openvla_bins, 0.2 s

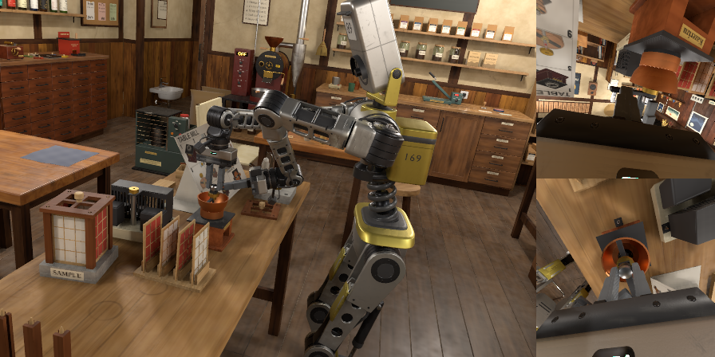R -162 20 1349, -12 94 32, -94 -21 26, 24. L -127 25 1410, -99 17 -3, 8 34 -94, 0. Base. Camera 663, 11 -94 -33

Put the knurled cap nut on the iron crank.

128 128 127 126 137 132 82 128 128 128 128 128 128 0 128 128 128
